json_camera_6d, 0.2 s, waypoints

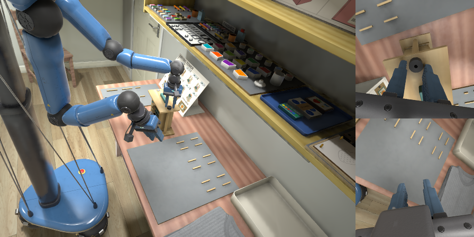R -86 74 899, 35 58 74, 89 4 -45, 31. L -42 -76 1215, -17 75 64, -99 -14 -9, 30. Base. Camera 954, 17 -75 -64
{"right": {"position": [-0.086, 0.074, 0.899], "rotation": [0.293, -0.814, 0.502, 0.891, 0.043, -0.451], "gripper": 0.031}, "left": {"position": [-0.042, -0.076, 1.215], "rotation": [-0.024, 0.643, -0.765, -0.986, -0.142, -0.089], "gripper": 0.030}, "base": [0.000, 0.000, 0.000]}

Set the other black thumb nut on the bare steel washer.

{"right": {"position": [-0.086, 0.074, 0.899], "rotation": [0.293, -0.814, 0.502, 0.891, 0.042, -0.451], "gripper": 0.031}, "left": {"position": [-0.054, -0.094, 1.206], "rotation": [0.028, 0.650, -0.760, -0.986, -0.108, -0.129], "gripper": 0.030}, "base": [0.000, 0.000, 0.000]}
